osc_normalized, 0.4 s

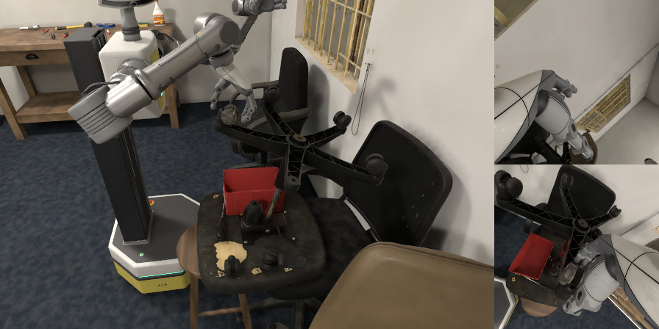R 372 -441 1139, -33 12 -94, 92 -18 -35, 78, tips 11 5 134, 25 98 136, 6 100 135, -11 100 131. L 574 40 1349, -14 -99 2, -97 14 -21, 104, tips 9 10 133, 25 -112 135, 7 -113 135, -11 -113 131. Camera 304 -1291 1545, 11 81 -58, 99 -14 0

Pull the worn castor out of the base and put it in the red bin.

[-0.054, 0.028, -0.131, 0.000, 0.000, 0.000, -0.52, 0.000, 0.000, 0.000, 0.000, 0.000, 0.000, 0.000, -0.007, 0.000, 0.000, 0.000, 0.000, 0.000, 0.000, 0.000, 0.000, 0.000, 0.000, -1.00, 0.000, 0.000, 0.000, 0.000, 0.000, 0.000, 0.000, 0.000, 0.000, 0.000, 0.000, 0.000]
